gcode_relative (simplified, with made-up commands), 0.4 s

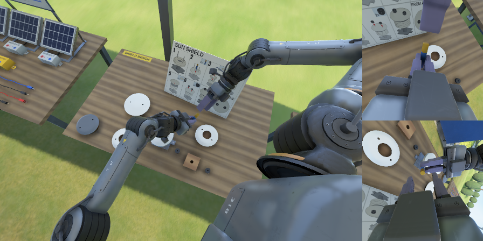R 293 -360 232, 24 66 -71, 25 66 71, 50. L 312 -300 178, -25 -66 -70, -94 35 0, 13. Camera 193 -47 831, 22 -32 -92, -82 -58 0

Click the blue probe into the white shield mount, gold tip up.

T1 G91 G1 X4.3 Y14.1 Z-9.1 A-1.0 B-0.1 C0.0 S49.8
T2 G91 G1 X0.0 Y0.0 Z0.0 A0.0 B0.0 C0.0 S0.0
